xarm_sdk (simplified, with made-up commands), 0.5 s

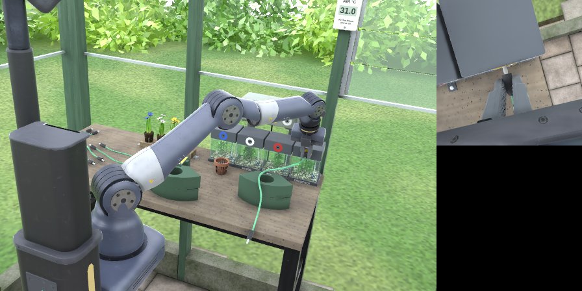R 637 -413 134, 34 -1 -94, 0 -100 1, 12. Base. Camera -749 -562 746, 86 30 -41, 36 -93 7
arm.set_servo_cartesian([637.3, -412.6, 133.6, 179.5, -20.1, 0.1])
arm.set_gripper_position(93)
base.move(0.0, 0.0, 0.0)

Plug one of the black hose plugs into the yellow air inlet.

arm.set_servo_cartesian([657.0, -411.6, 134.8, 179.8, -21.4, 0.0])
arm.set_gripper_position(2)
base.move(-0.3, 0.1, -0.1)
